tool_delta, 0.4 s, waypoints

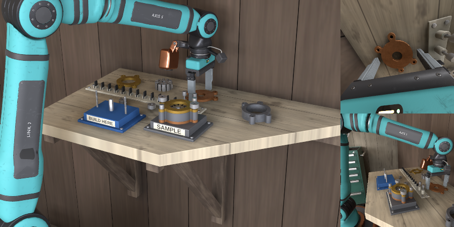R 83 693 1673, 0 100 0, -51 0 -86, 102. Camera 712, -1 42 91, 100 2 0

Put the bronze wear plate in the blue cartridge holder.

R501500505
